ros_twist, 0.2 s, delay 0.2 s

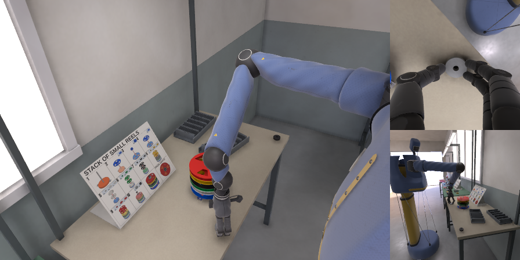R 539 -47 22, 1 2 -100, -64 77 1, 41, tips 0 -32 176, 15 32 177, -15 30 178. Base. Camera 208 611 1040, 45 -68 -58, -85 -52 -4

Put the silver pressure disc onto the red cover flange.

twist: {linear: {x: -0.001, y: -0.001, z: 0.064}, angular: {x: 0.00, y: 0.00, z: 0.00}}
gripper: {position: 0.026}
thumb: {thumb_x: 0.000, thumb_y: 0.000, thumb_z: 0.000}
index: {index_x: 0.000, index_y: 0.000, index_z: 0.000}
middle: {middle_x: 0.000, middle_y: 0.000, middle_z: 0.000}
cmd_vel: {linear: {x: 0.000, y: 0.000}, angular: {z: 0.00}}
